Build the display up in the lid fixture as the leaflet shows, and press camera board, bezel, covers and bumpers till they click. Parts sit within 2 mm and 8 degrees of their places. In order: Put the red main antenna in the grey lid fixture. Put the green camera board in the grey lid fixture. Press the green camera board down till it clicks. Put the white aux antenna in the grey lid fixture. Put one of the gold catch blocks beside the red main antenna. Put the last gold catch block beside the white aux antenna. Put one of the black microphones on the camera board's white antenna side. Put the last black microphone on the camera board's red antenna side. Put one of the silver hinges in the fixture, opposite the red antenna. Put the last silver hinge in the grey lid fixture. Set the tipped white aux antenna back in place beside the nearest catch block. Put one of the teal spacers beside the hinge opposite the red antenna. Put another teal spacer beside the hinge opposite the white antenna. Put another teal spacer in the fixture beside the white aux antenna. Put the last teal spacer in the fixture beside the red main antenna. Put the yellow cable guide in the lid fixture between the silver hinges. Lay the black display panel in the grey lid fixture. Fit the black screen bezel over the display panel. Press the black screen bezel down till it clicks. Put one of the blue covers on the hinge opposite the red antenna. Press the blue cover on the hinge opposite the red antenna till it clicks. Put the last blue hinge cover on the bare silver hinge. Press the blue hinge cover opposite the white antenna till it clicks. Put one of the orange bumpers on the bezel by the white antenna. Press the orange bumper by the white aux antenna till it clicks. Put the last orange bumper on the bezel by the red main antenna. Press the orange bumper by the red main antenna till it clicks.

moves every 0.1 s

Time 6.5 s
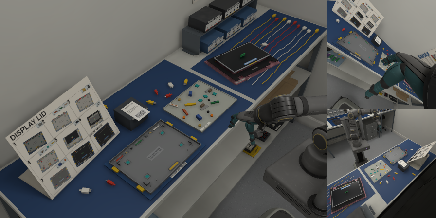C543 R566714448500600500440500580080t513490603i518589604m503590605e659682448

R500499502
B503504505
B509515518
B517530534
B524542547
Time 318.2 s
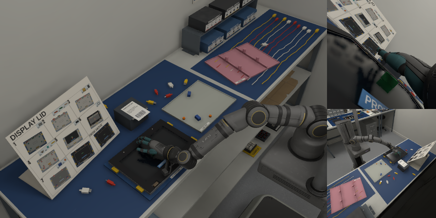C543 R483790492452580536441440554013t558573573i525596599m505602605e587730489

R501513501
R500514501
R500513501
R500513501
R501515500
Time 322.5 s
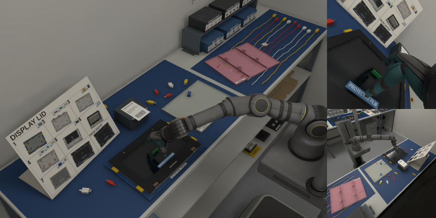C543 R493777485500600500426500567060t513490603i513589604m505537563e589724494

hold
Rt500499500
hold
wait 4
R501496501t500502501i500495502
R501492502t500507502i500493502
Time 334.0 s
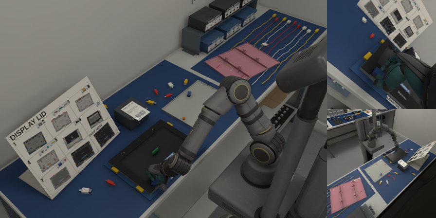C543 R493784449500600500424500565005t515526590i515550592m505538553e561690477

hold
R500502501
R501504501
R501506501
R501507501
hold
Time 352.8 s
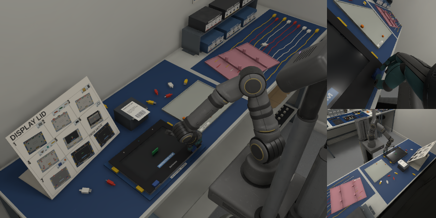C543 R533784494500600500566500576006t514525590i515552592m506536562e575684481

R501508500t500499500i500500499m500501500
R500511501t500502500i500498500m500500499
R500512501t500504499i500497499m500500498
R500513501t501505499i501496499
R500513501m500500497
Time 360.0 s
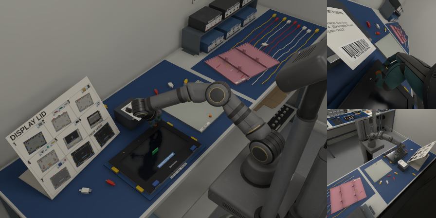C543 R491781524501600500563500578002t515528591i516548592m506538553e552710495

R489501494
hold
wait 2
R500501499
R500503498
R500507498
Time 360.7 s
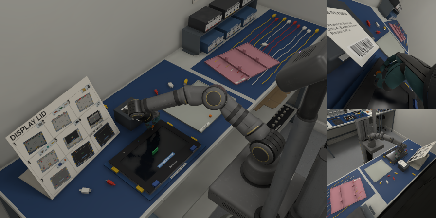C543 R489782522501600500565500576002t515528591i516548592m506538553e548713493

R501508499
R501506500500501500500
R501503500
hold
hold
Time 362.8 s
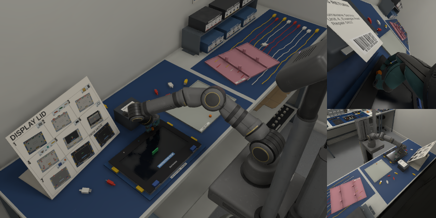C543 R489786522501600500566500575008t515524590i515553592m506537555e547714494

Rm500499506
Rt500501500m500500505
R500497500
R500494500t500503500i500497500m499500503
R501494500500499501500t500505500i500495500
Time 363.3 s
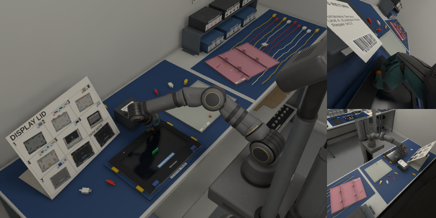C543 R489785522501600500566500575006t515526590i515552592m505536562e548714493

hold
Ri500495500
Ri501495500
Rt500502500i501495500
Rt500503500i501495500
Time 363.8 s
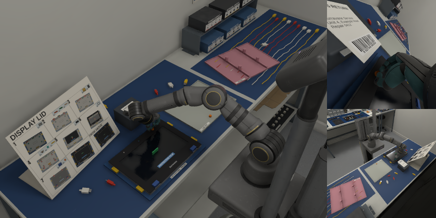C543 R489784522500600500565500576000t515530591i516545592m505536563e548713494

R501502500t499503500
R501505500t500504500i500497499
R501509500t500504500
R500511500t500504500
R500511500t500500499i500498499m500500499
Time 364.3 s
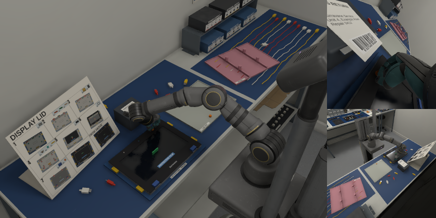C543 R489785522499600501565500576000t515534590i516543591m505536563e548713494

R500511501t501502498i501496498m500500498
Rt501504498i501494498m501500497
hold
Rm500500497
Rm500500497
hold
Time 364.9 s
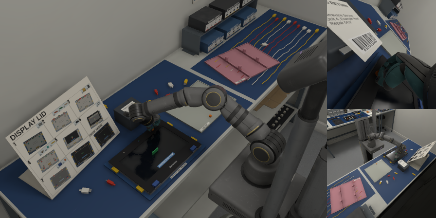C543 R489786522499600501565500576000t515533589i516542589m505536558e548714494

Rm500500497
R500508500i501496499m500500499
R500504500t501502500i500501501m500500502
R499501500t500498501i499505502m500500505
R499497500t500497502i499507503m500500505
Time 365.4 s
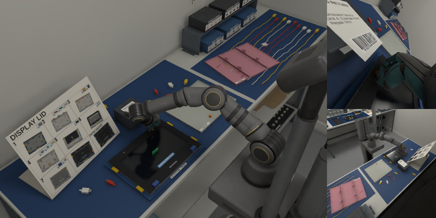C543 R489786522499600500565500576000t515533589i517543589m505536560e548713494

R500494500t500496502i499508503m500500504
R501490501t500496502i498507502
R505488502t500494501i498508501
R511487504500498500500t500493500
R524490509500495500500
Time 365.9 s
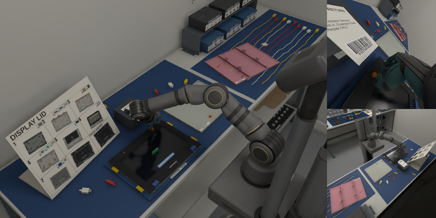C543 R491782522500600500564500577007t515525590i514554592m506536562e549711493

R540493516500491500500i500502499e537468510
R557497522500488500500e550460510
R569499526500485500500e558457504
R575500527500484500500e560456494
R577500527500483500500e558460484
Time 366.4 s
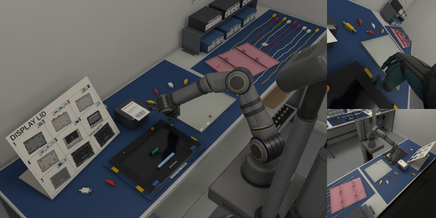C543 R515781532499600501549500587010t515523590i515556591m506536562e569695496

R578500527499483499500e553464476
R578500528499483499500e547469469
R576500527500483499500e539474466
R573500526500484499500
R563503522500486499500
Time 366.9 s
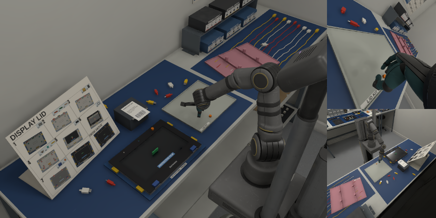C543 R546781544500600500526500596010t515523590i515556591m506536562e588682484

R549507518500489500500
R532510512500493500500
R517510507
R507508503
hold
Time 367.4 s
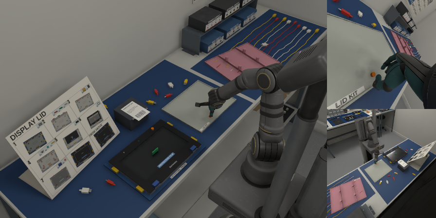C543 R557784548500600500518500598010t515523590i515556591m506536562e592681481

R499502501500500500500
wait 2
R500500500
R500501500
R500506500
R499511501
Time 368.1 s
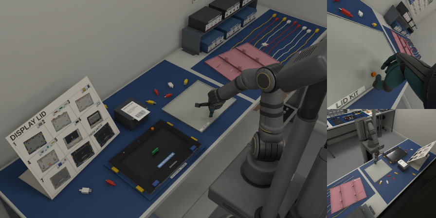C543 R557785548500600500518500598010t515523590i515556591m506536562e592681482

R498516501
R497516501
R498512501
hold
hold
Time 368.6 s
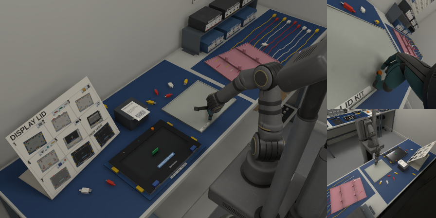C543 R556790548500600500518500598010t515523590i515556591m506536562e591683487

Rt500502500i500498500
Rt500505500i501495500
hold
Ri501495500
Ri500495500
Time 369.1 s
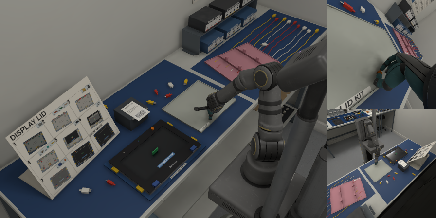C543 R556790548500600500518500598002t515528590i516550591m506536562e591683487

hold
Rt500497500i499500500
Rt500500499i500499499m500500499
Rt500502498i500497498m500500497
Rt500505498i501495498
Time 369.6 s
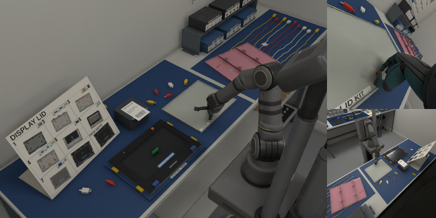C543 R556790548500600500518500598002t515527590i515548591m506536561e591683487

Ri501495498m500500497
Rt500503499i500497499m500500497
Rt500502499
Rm500500498
Rm500501498
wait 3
R500496500
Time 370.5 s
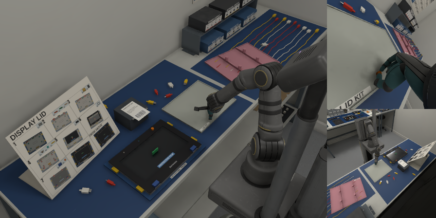C543 R556790548500600500518500598003t514527590i515548591m506537556e591683487

R499491500
R494483497500498500500
R486478492500496500500
R471477483500491500500
R457480475500487500500
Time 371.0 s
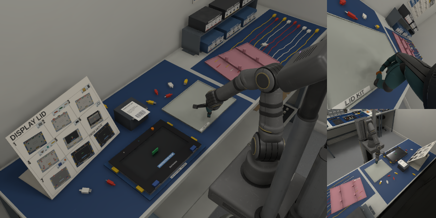C543 R553784546500600500514500599003t514527590i515548591m506537556e591681481

R444487468500483500500
R436494463500481500500
R432498460499479500500e488505510
R431500459499479500500t501503499e486508516
R431500460499479500500t501504499e484510520
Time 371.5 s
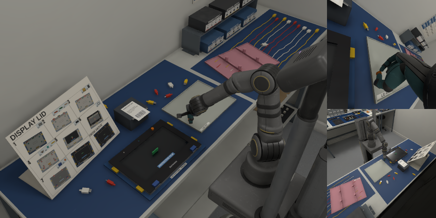C543 R527781530500600500488500599003t514527590i515548591m506537556e586681481

R431500460500479500500t501505498i501496498m500500498e479513521
R431500459500479501500e475515521
R431500459500479501500t501506497i501495497m500500498e471518520
R431499459500479501500e468520519
R431500460500479500500t501507497i501494497m500500499
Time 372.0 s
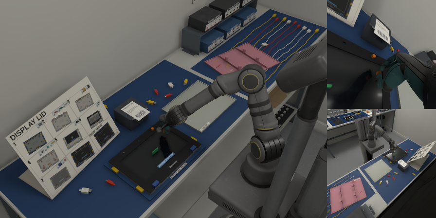C543 R499781513500600500459500591003t515527590i515548591m506537554e576688489

R431500460500479500500
R431500460499479501500
R432500460499479501500
R435500462500480501500e461532501
R445500468500483501500
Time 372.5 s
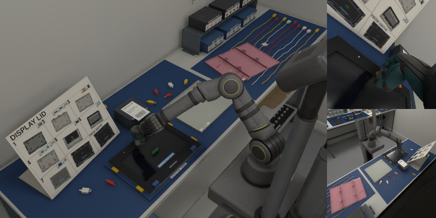C543 R470781496501600500434501575003t515527590i516548592m506537553e559699492

R457500475500486501500
R473500485500491501500
R486501493
R495501498t501505498i501495498
Rt500503499i500497499
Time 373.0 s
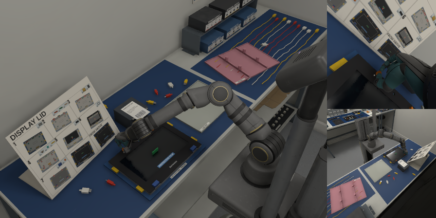C543 R458781488500600500425500566003t515527590i516548592m506537553e551706491

Rm500500502
hold
Rt501503499m500500502
R500499501
hold
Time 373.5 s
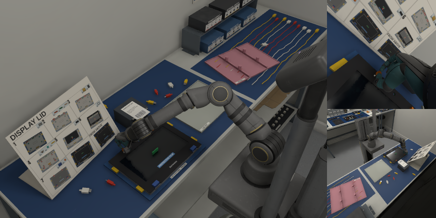C543 R458781488500600500425500566003t515527590i515548592m506537555e551706491

hold
R501502501
R501505501
R501507501
R501507500
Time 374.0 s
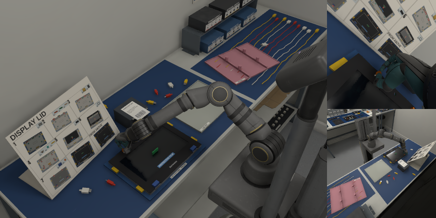C543 R458783489500600500425500566003t515527590i515548592m506537555e551707491

R501505500
hold
hold
hold
R500501501
R500502501
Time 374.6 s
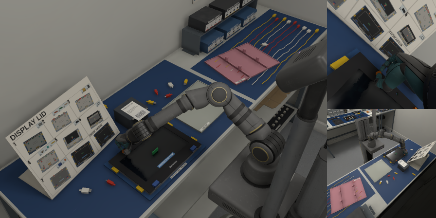C543 R458784488500600500425500566003t515527590i515548592m506537555e551707491

R501504501
R501504501
hold
hold
Rt500503499m500500501
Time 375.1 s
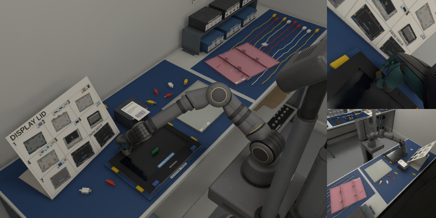C543 R459785489500600500425500566003t515527590i515548592m506537555e550707491

Rt500501500i500499500m500500501
Rt500499500i500501500m500500499
Rt500498500i500502500m500500499
Rt500497500i500503500
Rt500497500i500503500
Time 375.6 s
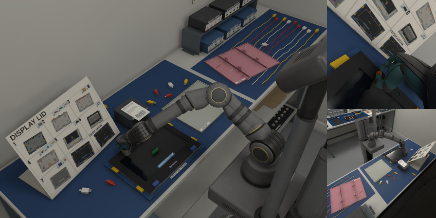C543 R459786489500600500425500566005t515525590i515550592m506537555e550708491

Rt500497500i499505500m500500501
Rt499499500m500499504
Rt499500500m500500505
Rm500500505
Rt500501500m500500504
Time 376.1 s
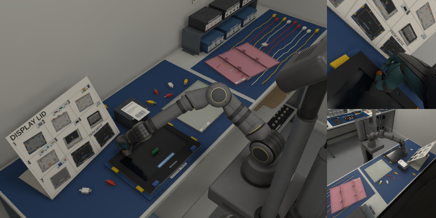C543 R459786489500600500425500566009t514524590i515554592m506537559e550708491

R500496501
R500494501t500503500i500497500
R501493501t500505500i501495500
Ri501495500
Ri501495500
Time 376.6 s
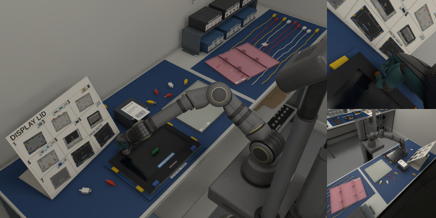C543 R459784489500600500425500566003t514528591i515551592m506536562e551707491

Ri500495500
R501500501t500501500i500495500
Rt500502500i500495500
R501503501t500504500i501496499
R501506501t500504500
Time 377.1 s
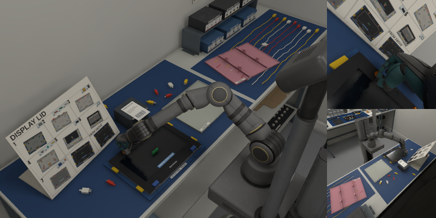C543 R459784489500600500425500566000t515530591i516544592m506537562e551707491

R501509501t500504500
R501510501t500504500i500499500
R501511501t500504500
hold
Rt501499500
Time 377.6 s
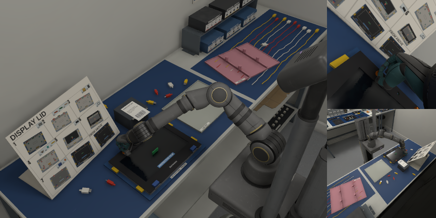C543 R459785489499600500425499566000t514534590i516543591m506537562e550707491

R501510501t501501499i500498499
Rt501504498i501496498m500500497
Ri501495498
R501509500
Ri500496499m500500497
